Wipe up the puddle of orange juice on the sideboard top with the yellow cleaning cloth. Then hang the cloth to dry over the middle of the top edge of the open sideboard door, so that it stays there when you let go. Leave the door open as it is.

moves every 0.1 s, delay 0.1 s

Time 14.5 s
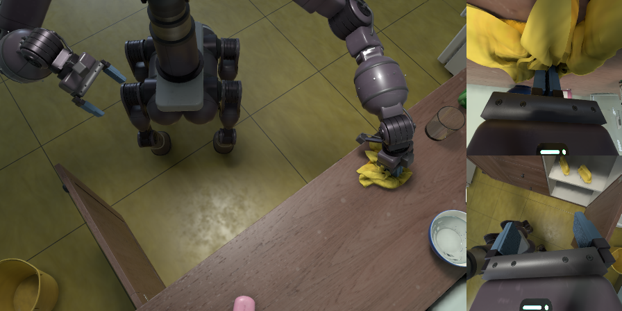C567 R425698376569567472458505409094e335720424 L621756348528591469574500568003e584702446

L514503517
L508503519
L503503521
L497504521
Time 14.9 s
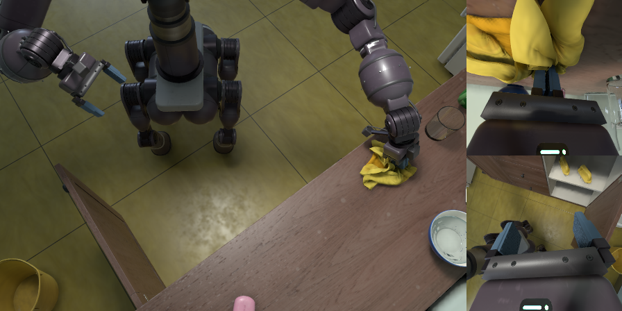C567 R425698376569567472458505409094e335720424 L625756355529591469573500568003e586702453

L493504520
L488504517
L484504513
L480504508
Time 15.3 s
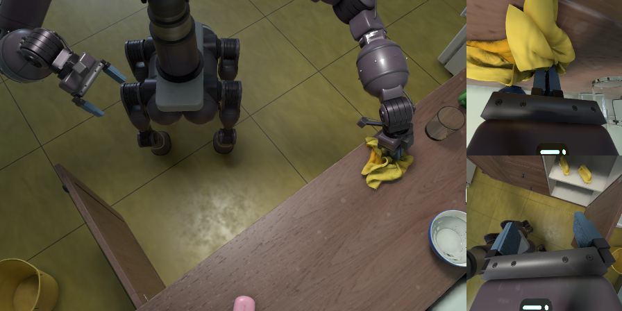C567 R425698376569567472458505409094e335720424 L620756362529591469573499568003e588702461

L479505503
L479505497
L481505492
L483505487
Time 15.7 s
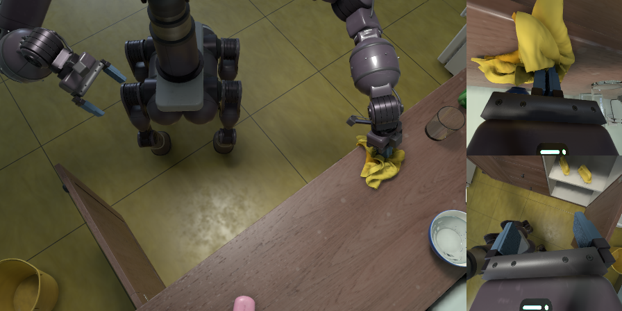C567 R425698376569567472458505409094e335720424 L613756361530590469573499568003e587704462

L486505484
L492505481
L497504479
L503504479
